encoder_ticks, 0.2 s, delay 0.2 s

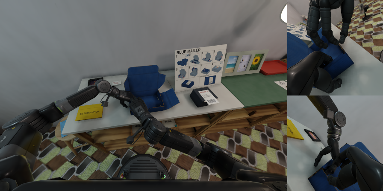R joints 25 19 -65 127 -23 -64 38, 392 57 909, 59 17 -79, 63 52 58, 23, tips 15 22 124, 20 47 118, 4 72 125, -12 72 122, -28 74 109. L joints 56 42 -66 95 93 -58 -46, 447 98 841, 1 -9 -100, -9 99 -9, 26, tips 15 -26 124, 21 -67 125, 4 -67 125, -12 -68 121, -28 -70 109. Torso joints 298. Base. Head 0 48. Camera 87 2 1384, 64 0 -77, 0 -100 0
2329,2269,1311,3493,1789,1317,2479,23,15,22,124,20,47,118,4,72,125,-12,72,122,-28,74,109,2686,2526,1295,3127,3104,1387,1522,26,15,-26,124,21,-67,125,4,-67,125,-12,-68,121,-28,-70,109,298,0,0,2048,2049,2595

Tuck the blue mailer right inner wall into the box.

2506,2419,1402,3531,2277,1297,2342,34,15,22,124,21,71,125,4,72,125,-13,73,122,-28,74,109,2712,2534,1307,3152,3113,1361,1554,34,15,-22,124,21,-71,125,4,-71,125,-12,-72,121,-28,-74,109,298,0,0,2048,2050,2594
